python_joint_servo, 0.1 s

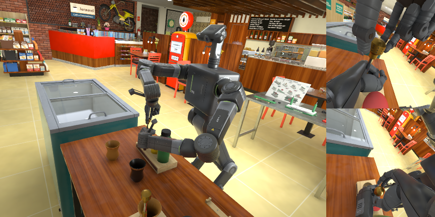R joints 96 -3 -100 81 109 -114 -155, 368 10 236, 6 1 -100, -51 -86 -4, 38, tips 15 20 124, 24 74 126, 6 74 126, -10 40 66, -21 40 59. L joints 51 31 -77 84 129 -61 -22, 313 -14 119, -79 -36 -50, -39 92 -4, 0, tips 35 -65 102, 21 -42 63, 5 -40 64, -10 -38 59, -22 -38 55. Torso joints 369. Base. Camera 705 893 703, -40 -83 -38, -91 39 10
right.servo_j([1.670, -0.045, -1.740, 1.407, 1.898, -1.992, -2.698])
right.gripper.move(0.038)
right.move_thumb(0.015, 0.020, 0.124)
right.move_index(0.024, 0.074, 0.126)
right.move_middle(0.006, 0.074, 0.126)
right.move_ring(-0.010, 0.040, 0.066)
right.move_little(-0.021, 0.040, 0.059)
left.servo_j([0.896, 0.544, -1.348, 1.468, 2.246, -1.056, -0.380])
left.gripper.move(0.000)
left.move_thumb(0.035, -0.065, 0.102)
left.move_index(0.021, -0.042, 0.063)
left.move_middle(0.005, -0.040, 0.064)
left.move_ring(-0.010, -0.038, 0.059)
left.move_little(-0.022, -0.038, 0.055)
torso.move(0.369)
base.move(0.000, 0.000, 0.000)

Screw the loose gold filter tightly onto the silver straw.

right.servo_j([1.676, -0.056, -1.748, 1.422, 1.867, -2.005, -2.746])
right.move_ring(-0.010, 0.040, 0.065)
left.servo_j([0.892, 0.548, -1.356, 1.468, 2.213, -1.040, -0.408])
left.move_thumb(0.035, -0.065, 0.101)
left.move_little(-0.025, -0.040, 0.048)
